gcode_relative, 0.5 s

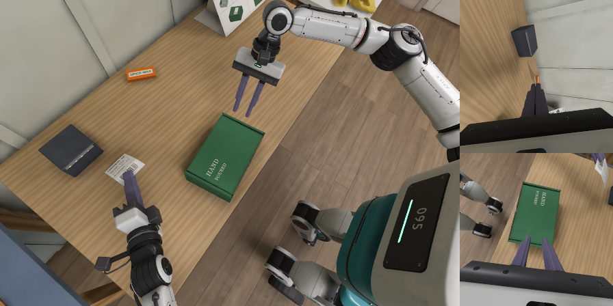R 590 -113 168, -5 40 -91, 98 17 3, 30. L 717 239 159, 82 -48 -32, 34 -6 94, 0. Base. Camera 445 260 743, 15 -37 -92, -82 -56 9

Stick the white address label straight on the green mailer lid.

T2 G91 G1 X-26.6 Y-33.3 Z5.6 A2.0 B3.8 C0.4 S0.0
